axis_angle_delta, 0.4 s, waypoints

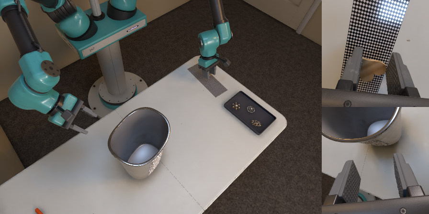R 728 -454 313, 52 44 -74, 41 -88 -23, 50. L 719 196 61, 30 -1 -95, -1 -100 1, 36. Camera 1149 -511 963, -41 36 -84, 65 76 1

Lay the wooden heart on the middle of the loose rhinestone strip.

right position: 0.0 0.0 0.0
left position: 0.4 0.6 -0.1; rotation: 0.56 -0.75 0.34 0.2; gripper: 0.1
